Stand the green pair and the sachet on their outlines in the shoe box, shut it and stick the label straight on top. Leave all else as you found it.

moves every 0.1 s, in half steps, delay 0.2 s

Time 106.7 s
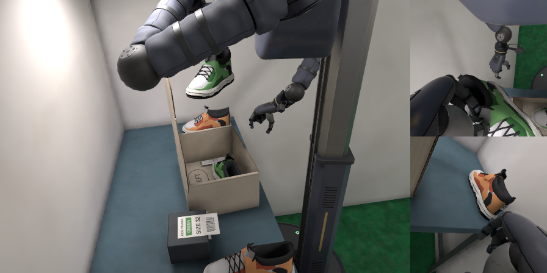C531 R545666525487599506410486542037t515511624i515583625m506544574r490540566l479539559e614563549 L500571479484599495438486423005t515467624i516441625m507455563r490457556l478458551e469549394

B495500559
B496500552
R502500501 B496500544
B497500535
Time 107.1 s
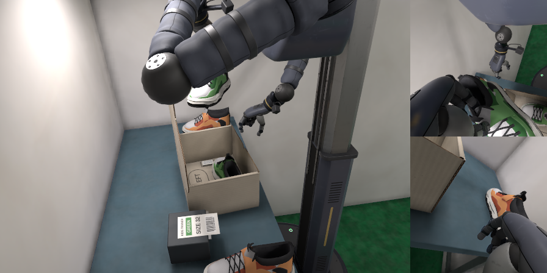C531 R534666520487599503404486524037t515511624i515583625m506544574r490540566l479539559e598563556 L499571466485599492454486412005t515467624i516441625m507455563r490457556l478458551e484549377

L500500503 B498500527
B498500518
B499500508
R502500501
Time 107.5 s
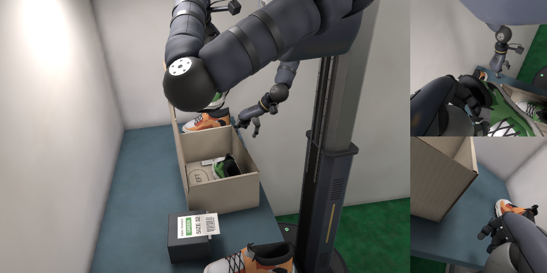C531 R530666517486599502402486516037t515511624i515583625m506544574r490540566l479539559e591563559 L500571460486599491462486409005t515467624i516441625m507455563r490457556l478458551e493549371

hold
hold
hold
L498504499500494500500
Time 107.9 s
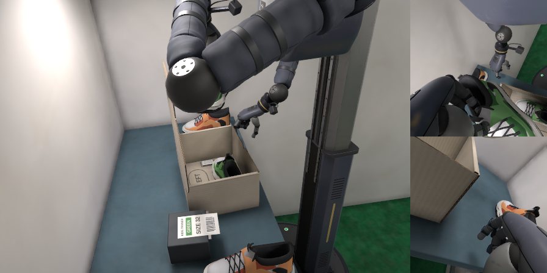C531 R530666517486599502402486516037t515511624i515583625m506544574r490540566l479539559e591563559 L500571460486599491462486409005t515467624i516441625m507455563r490457556l478458551e493549370

L495514496500486500500
L487538490500476500500
L481566485503470500500
L477586480502466501500
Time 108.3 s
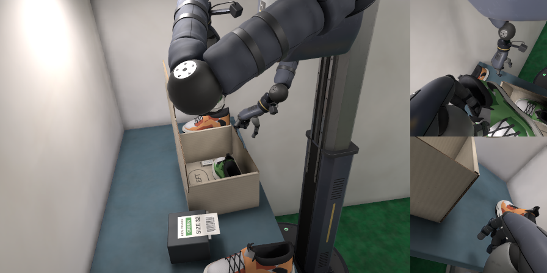C531 R530666517486599502402486516037t515511624i515583625m506544574r490540566l479539559e591563559 L498576459487599489472486405005t515467624i516441625m507455563r490457556l478458551e495551368

L476596479500466500500
L472596481499466502500
L469592484499466502500
L473582489500470503500
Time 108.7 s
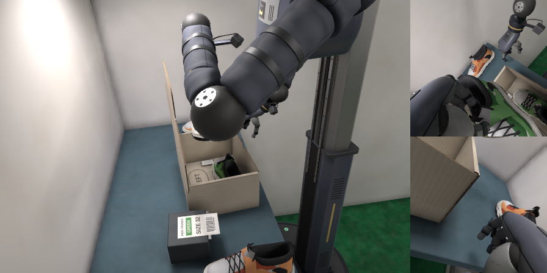C531 R530666517486599502402486516037t515511624i515583625m506544574r490540566l479539559e591563559 L493596455490599486497486401005t515467624i516441625m507455563r490457556l478458551e506562361

L480572493500474503500
L488552496500482500500
L494532498500488500500
L497514500
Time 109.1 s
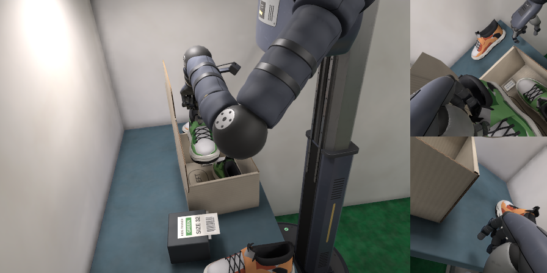C531 R530666517486599502402486516037t515511624i515583625m506544574r490540566l479539559e591563559 L488612453493599485517486402005t515467624i516441625m507455563r490457556l478458551e513569360

hold
hold
hold
hold
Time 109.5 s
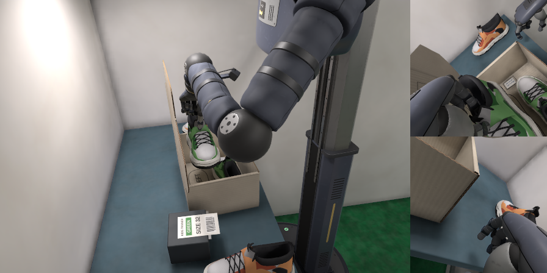C531 R530666517486599502402486516037t515511624i515583625m506544574r490540566l479539559e591563559 L488614453493599484519486403005t515467624i516441625m507455563r490457556l478458551e514570360

L500504500498504499500
L498512499498508496500
L495528496498512496500
L492544497498514496500
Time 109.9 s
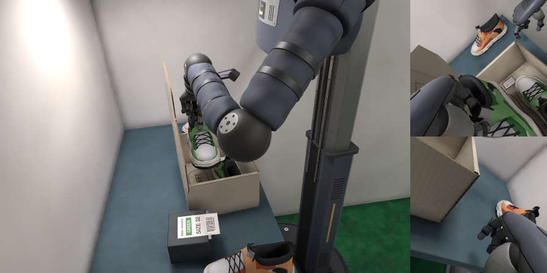C531 R530666517486599502402486516037t515511624i515583625m506544574r490540566l479539559e591563559 L488616453493598484516485402005t516467624i516441625m507455563r490457556l478458551e513570361

L494560498498510496500
L494570498500506497500
L494574498
L496574499
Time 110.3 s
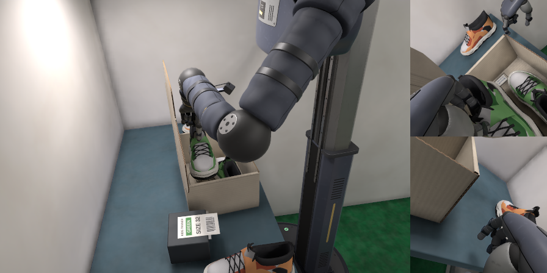C531 R530666517486599502402486516037t515511624i515583625m506544574r490540566l479539559e591563559 L486629452495598483508484402005t516467624i516441625m507455563r490457556l478458551e515572362

L496572499
L496566499
L497554498
L497542498
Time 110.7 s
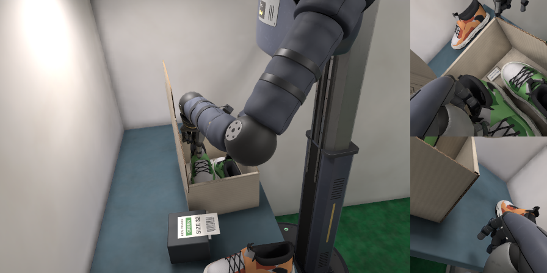C531 R530666517486599502402486516037t515511624i515583625m506544574r490540566l479539559e591563559 L485645452495598483508483402005t515467624i516441625m507455563r490457556l478458551e518577365

L498532499
L499524502
L499516502
L500510500t502481493i503518493
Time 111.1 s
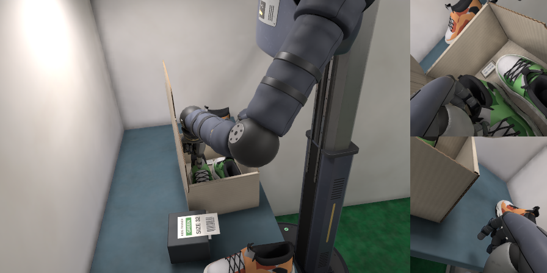C531 R530666517486599502402486516037t515511624i515583625m506544574r490540566l479539559e591563559 L484653452495598483508484402005t515467624i516441625m507455563r490457556l478458551e519579368

Lt500493498i501506498
L500506497t500501500i500499500
Lt500502500i500498500
Lt500503500i500497500
